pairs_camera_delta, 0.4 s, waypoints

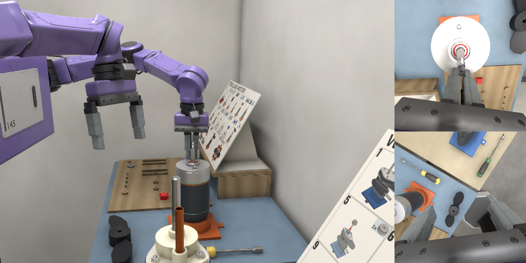R -164 14 714, 13 98 14, -66 19 -73, 94. L -16 66 985, -1 97 26, -100 -3 9, 10. Base. Camera 535, 0 -97 -26

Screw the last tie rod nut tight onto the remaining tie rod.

R: position x=+0 y=+0 z=+0 | L: position x=+6 y=+1 z=-3 rotation rx=-0.3 ry=+40.6 rz=+10.8 grip=-2 | base forward=+0 left=+0 turn_left=+0.0
